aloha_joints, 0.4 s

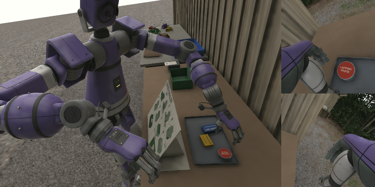R joints 56 89 -49 125 54 -41 43, 451 -325 1134, 30 4 -95, 94 14 31, 46, tips 15 17 124, 21 78 126, 4 78 125, -13 78 121. L joints 77 35 -99 75 49 -35 46, 562 138 875, -1 0 -100, -95 30 0, 71, tips 15 -4 124, 21 -91 125, 4 -90 125, -13 -91 121. Torso joints 531. Base. Camera 642 -516 1532, -56 64 -53, 80 59 -13
[1.351, 0.603, -1.722, 1.304, 0.853, -0.604, 0.801, 0.74, 0.015, -0.004, 0.124, 0.021, -0.091, 0.125, 0.004, -0.090, 0.125, -0.013, -0.091, 0.121, 0.976, 1.561, -0.864, 2.178, 0.936, -0.722, 0.757, 0.48, 0.015, 0.017, 0.124, 0.021, 0.078, 0.126, 0.004, 0.078, 0.125, -0.013, 0.078, 0.121, 0.531, 0.000, 0.000, 0.000]

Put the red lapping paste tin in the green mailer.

[1.338, 0.575, -1.724, 1.272, 0.847, -0.580, 0.782, 0.75, 0.015, -0.004, 0.124, 0.021, -0.091, 0.125, 0.004, -0.090, 0.125, -0.013, -0.091, 0.121, 0.976, 1.561, -0.864, 2.177, 0.937, -0.721, 0.756, 0.48, 0.015, 0.017, 0.124, 0.021, 0.078, 0.126, 0.004, 0.078, 0.126, -0.013, 0.078, 0.122, 0.531, 0.000, 0.000, 0.000]
